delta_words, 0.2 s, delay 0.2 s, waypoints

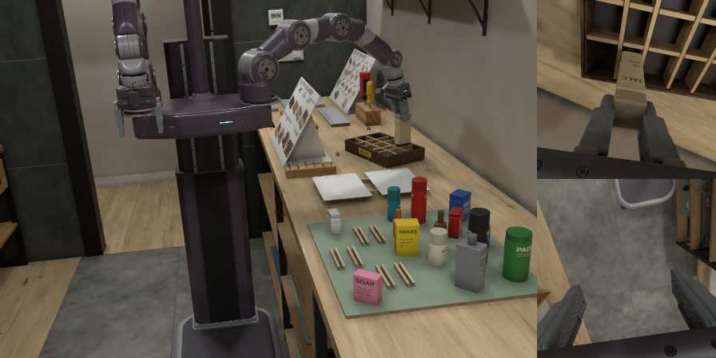R -377 389 1526, 0 100 0, 99 0 11, 94. L 465 543 2091, 22 97 10, -44 0 90, 30. Base. Camera 705, -2 34 94, 100 7 0

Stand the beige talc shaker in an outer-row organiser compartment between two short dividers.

R right 0 tipaway 0 L down 14 near 1 tipaway 0 close 6 B499500500
